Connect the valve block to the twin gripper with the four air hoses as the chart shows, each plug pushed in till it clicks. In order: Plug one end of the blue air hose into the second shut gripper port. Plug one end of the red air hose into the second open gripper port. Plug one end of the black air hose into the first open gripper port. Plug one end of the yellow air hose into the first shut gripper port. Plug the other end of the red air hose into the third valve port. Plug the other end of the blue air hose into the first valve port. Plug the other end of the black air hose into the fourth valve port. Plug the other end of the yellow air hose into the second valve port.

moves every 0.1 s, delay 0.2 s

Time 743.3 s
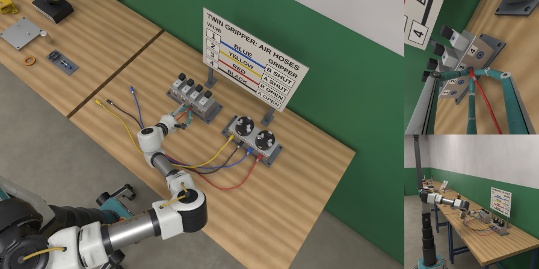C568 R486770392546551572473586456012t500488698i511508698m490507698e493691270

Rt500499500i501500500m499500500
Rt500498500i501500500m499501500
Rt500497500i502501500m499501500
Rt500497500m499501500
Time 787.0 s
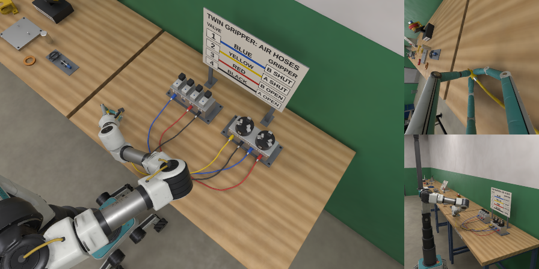C568 R390776391463562570528579445010t500491697i511504698m488505698e482691292

R499492499m511496496
Rt500502500
hold
hold
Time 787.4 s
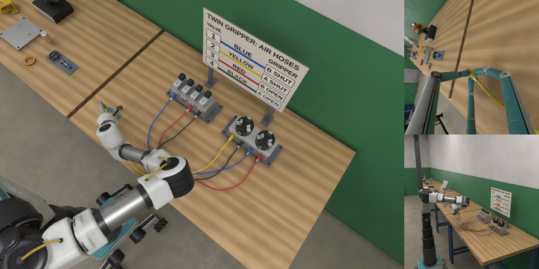C568 R390772391463562570528579445009t500491697i511504698m488505698e483688292

hold
R504497500501502500500m512496496
R512494499501506500500
R525489498501512500500i489498496
R538485497501517500500
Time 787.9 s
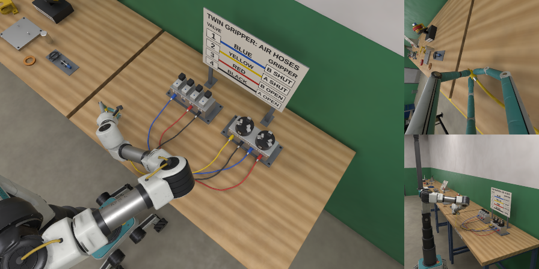C568 R391771391464561570527579445010t500491698i511504698m488505698e483688291

R549484496501522500500
R556486496501525499500
R560490496501526499500
R562494497502527499500
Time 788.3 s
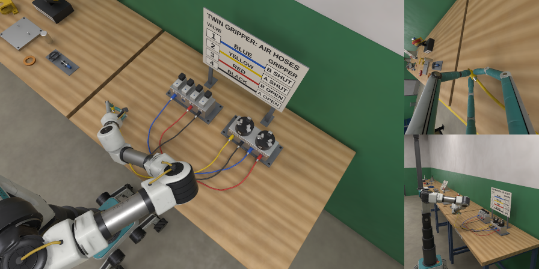C568 R404767390477561576517580442010t500491698i511505698m488505698e487686285

R564497497502527499500
R564498497502527500500m513497495
R564498497502527500500
R564497497501527499500i488498496
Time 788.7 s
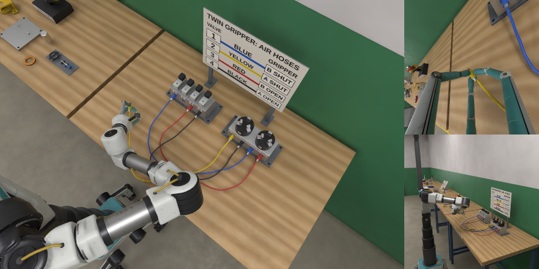C568 R425765390499559580501580441010t500491698i511505698m488505698e491688279

R564498498501527499500t500501499
R564498498501527499500t500501500
R561498499501526499500
R557499501502525499500e500502499
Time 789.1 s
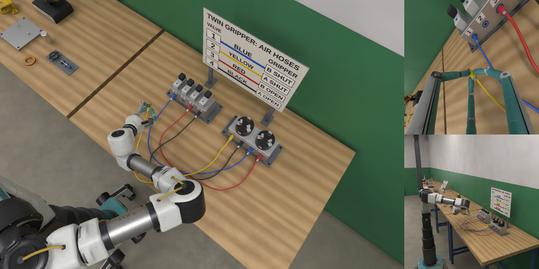C568 R447765389522558578484581444010t500491697i511505698m489505698e492690275

R547504505501521499500
R536509510501517499500
R525513514501512500500
R516513515501509500500
